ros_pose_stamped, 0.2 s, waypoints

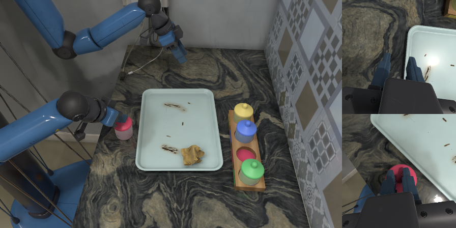R 376 35 95, 31 54 -78, 86 -50 0, 16. L 564 300 150, 50 0 -87, 0 -100 0, 32. Base. Camera 588 -517 752, -6 66 -75, 100 8 -1
right_pose: {position: {x: 0.3761, y: 0.0355, z: 0.0948}, orientation: {x: -0.819, y: -0.470, z: -0.286, w: 0.166}}
right_gripper: {position: 0.0159}
left_pose: {position: {x: 0.5642, y: 0.2997, z: 0.1500}, orientation: {x: -0.966, y: 0.001, z: -0.258, w: 0.002}}
left_gripper: {position: 0.0316}
base: {forward: 0.0000, left: 0.0000, turn_left: 0.000}

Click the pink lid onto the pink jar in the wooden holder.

right_pose: {position: {x: 0.3814, y: 0.0350, z: 0.1186}, orientation: {x: -0.820, y: -0.471, z: -0.280, w: 0.164}}
right_gripper: {position: 0.0000}
left_pose: {position: {x: 0.5650, y: 0.2995, z: 0.1506}, orientation: {x: -0.966, y: 0.003, z: -0.257, w: 0.001}}
base: {forward: -0.0004, left: 0.0000, turn_left: 0.000}
